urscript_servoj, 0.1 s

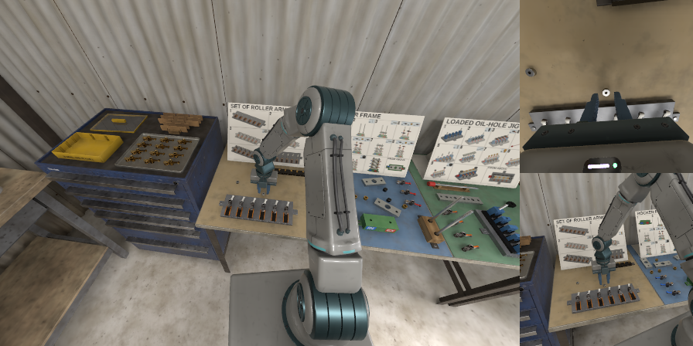R joints 5 45 20 108 -27 31 45, 540 88 32, -1 0 -100, -21 -98 0, 28. Torso joints 549. Base. Head -4 48. Camera 3 144 756, 67 -5 -74, -7 -100 0
servoj([0.0917, 0.7932, 0.3499, 1.8868, -0.4794, 0.5494, 0.7879])
rq_move(190)
set_torso([0.549])
set_base([0.000, 0.000, 0.0000])
set_head([-0.0723, 0.8380])

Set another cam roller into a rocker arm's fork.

servoj([0.0874, 0.8001, 0.3431, 1.8848, -0.4840, 0.5398, 0.7900])
set_base([0.000, 0.000, 0.0001])
